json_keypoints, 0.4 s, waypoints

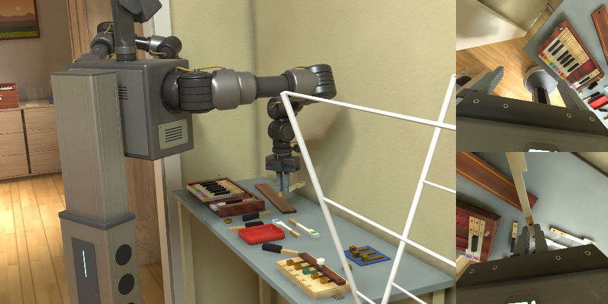R 488 -252 92, 0 -1 -100, 12 -99 1, 12. L 521 265 298, 0 0 -100, 0 -100 0, 110. Base. Camera -1131 -1339 677, 75 62 -22, 62 -78 -5
{"right": {"points": [488.4, -251.3, 212.1, 486.0, -236.3, 92.1, 489.7, -267.6, 92.2]}, "left": {"points": [520.9, 265.0, 417.8, 520.7, 200.0, 297.7, 520.7, 330.0, 297.8]}, "base": [0.0, 0.0, 0.000]}

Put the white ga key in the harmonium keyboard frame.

{"right": {"points": [500.1, -180.0, 211.7, 492.1, -174.4, 91.7, 508.2, -186.2, 91.8]}, "left": {"points": [520.9, 264.9, 418.0, 520.7, 199.9, 298.0, 520.7, 329.9, 298.0]}}
